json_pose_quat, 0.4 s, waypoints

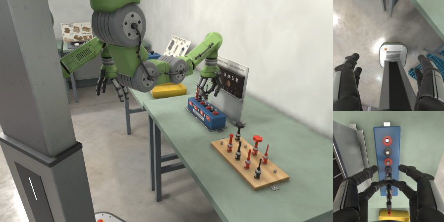R 605 -283 147, 0 0 -100, -78 62 0, 45, tips 18 -31 147, 18 30 147, -18 12 143, -18 -13 142. L 307 83 167, 0 0 -100, 0 -100 0, 126, tips 18 74 147, 18 -74 147, -18 -74 147, -18 74 147. Base. Camera -438 -663 588, 77 46 -44, 52 -86 0
{"right": {"position": [0.605, -0.283, 0.147], "rotation": [0.001, 0.434, -0.901, 0.001], "gripper": 0.045, "thumb": [0.018, -0.031, 0.147], "index": [0.018, 0.030, 0.147], "middle": [-0.018, 0.012, 0.143], "ring": [-0.018, -0.013, 0.142]}, "left": {"position": [0.307, 0.083, 0.167], "rotation": [0.001, -1.000, 0.000, 0.001], "gripper": 0.126, "thumb": [0.018, 0.074, 0.147], "index": [0.018, -0.074, 0.147], "middle": [-0.018, -0.074, 0.147], "ring": [-0.018, 0.074, 0.147]}, "base": [0.000, 0.000, 0.000]}

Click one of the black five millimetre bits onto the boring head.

{"right": {"position": [0.606, -0.284, 0.131], "rotation": [0.000, 0.434, -0.901, 0.001], "middle": [-0.018, 0.000, 0.136], "ring": [-0.018, 0.001, 0.136]}, "left": {"position": [0.307, 0.083, 0.168], "rotation": [0.000, -1.000, 0.000, 0.000]}, "base": [0.000, 0.000, -0.001]}
